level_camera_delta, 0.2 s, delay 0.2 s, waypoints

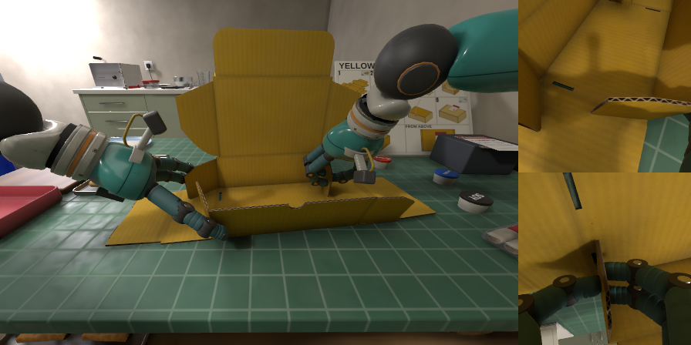R 134 190 359, -14 87 48, -99 -14 -4, 0, tips 0 -10 127, 12 5 131, -12 5 129. L -87 178 269, 69 62 37, 45 3 -89, 126, tips 0 82 140, 12 -86 139, -12 -86 139. Base. Head 0 26. Camera 218, 0 43 90, 100 0 0

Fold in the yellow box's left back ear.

R500501501t500517490i500485490m500485492 L500501501500500500500t500500500i500503502m500502501 B500500500 E501500
